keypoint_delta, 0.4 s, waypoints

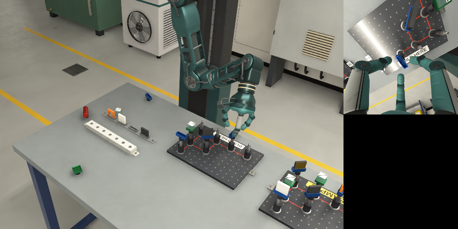R 254 793 1017, -10 99 3, 18 -1 98, 48, tips 0 -32 152, 28 16 153, -28 16 153. Base. Camera 1768, 1 59 81, 100 -2 0

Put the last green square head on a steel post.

R427466481494500494511503500t500500500i500500500m499500500 B500500500
